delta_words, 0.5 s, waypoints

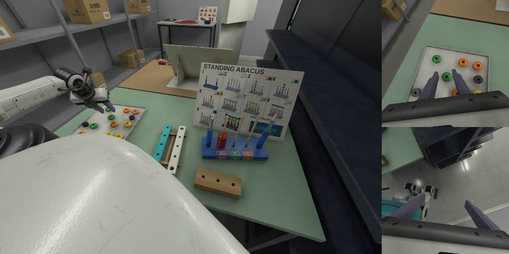R 366 206 -200, 0 100 0, 70 0 -72, 128. L -426 432 573, -8 86 50, 99 0 17, 44. Base. Head 46 44. Camera 493, 0 69 72, 100 0 0

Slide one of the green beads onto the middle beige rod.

R right 0 L right 1 down 36 away 1 cw 1 B500500500
